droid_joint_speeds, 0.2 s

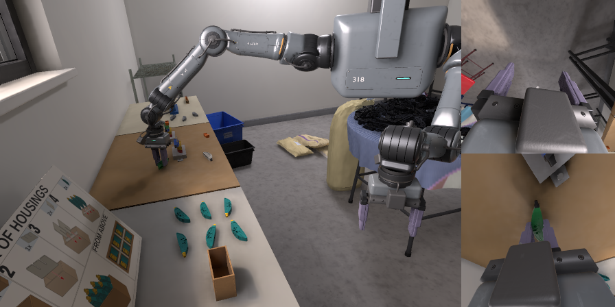R joints -41 112 -37 64 -13 42 -85, 237 -815 28, 1 0 -100, -8 100 0, 22. L joints 35 -15 -27 77 11 -114 20, 547 -20 73, 0 0 -100, 0 -100 0, 94. Torso joints 419. Base. Camera 1158 -165 532, -85 -31 -41, -31 95 -8

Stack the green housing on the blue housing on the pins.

[0.41, 0.10, -0.28, 0.11, -0.19, 0.08, 0.30, 0.81, -0.01, 0.00, 0.00, 0.01, 0.00, 0.00, 0.00, 0.00, 0.000, 0.000, 0.000, 0.00]
